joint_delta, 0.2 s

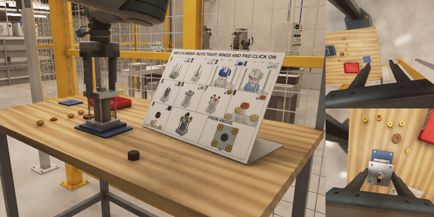R joints 69 48 -81 122 -103 93 -17, 485 -228 968, -5 0 -100, 100 0 -5, 84. L joints 118 57 -93 98 -72 107 -136, 560 382 1296, -1 0 -100, -1 100 0, 70. Torso joints 814. Base. Camera -100 -953 1140, 76 60 -24, 62 -79 -1

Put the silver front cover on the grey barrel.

R499501500496501499496490 B500500500
